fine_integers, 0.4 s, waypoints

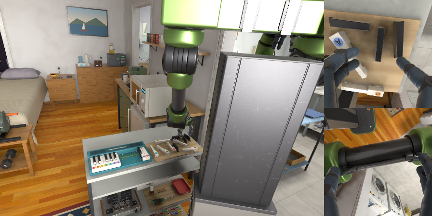R 275 -200 1611, 0 0 -100, 100 0 0, 126, tips 0 -75 146, 12 74 147, -12 74 147. L 633 153 916, 0 0 -100, 55 -83 0, 62, tips 0 40 146, 12 -39 147, -12 -39 147. Base. Camera -619 191 1641, 92 12 -38, 15 -99 6
27461,-19992,161143,-22204,-22201,9,12610,0,-7485,14559,1152,7365,14673,-1151,7365,14673,63268,15333,91590,-30062,-9061,-3,6212,0,4018,14591,1152,-3904,14691,-1151,-3904,14691,0,0,0

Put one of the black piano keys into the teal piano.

27433,-20004,161144,-22209,-22207,6,12610,0,-7483,14560,1151,7360,14675,-1151,7360,14675,63199,15336,91490,-30065,-9063,-25,2611,0,2046,14597,1152,-1899,14698,-1151,-1899,14698,-16,1,0
